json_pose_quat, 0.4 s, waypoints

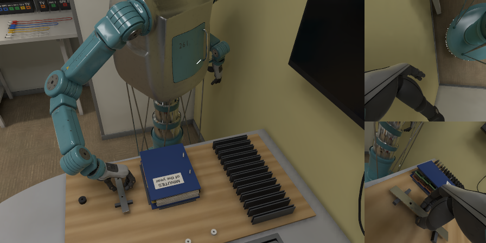R 205 -474 780, 0 0 -100, 50 86 0, 25, tips 15 27 124, 21 67 126, 4 67 126. L 15 318 785, -80 14 -59, -60 -29 75, 96, tips 15 12 123, 21 -106 124, 4 -106 125. Base. Camera 728 -795 1592, -47 59 -66, 77 63 2
{"right": {"position": [0.205, -0.474, 0.780], "rotation": [0.001, -0.261, -0.965, 0.000], "gripper": 0.025, "thumb": [0.015, 0.027, 0.124], "index": [0.021, 0.067, 0.126], "middle": [0.004, 0.067, 0.126]}, "left": {"position": [0.015, 0.318, 0.785], "rotation": [0.218, 0.699, -0.552, -0.399], "gripper": 0.096, "thumb": [0.015, 0.012, 0.123], "index": [0.021, -0.106, 0.124], "middle": [0.004, -0.106, 0.125]}, "base": [0.000, 0.000, 0.000]}

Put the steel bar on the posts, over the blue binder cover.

{"right": {"position": [0.205, -0.474, 0.781], "gripper": 0.004, "thumb": [0.015, 0.030, 0.124], "index": [0.021, 0.059, 0.126], "middle": [0.004, 0.060, 0.126]}, "left": {"rotation": [0.217, 0.699, -0.553, -0.398]}}
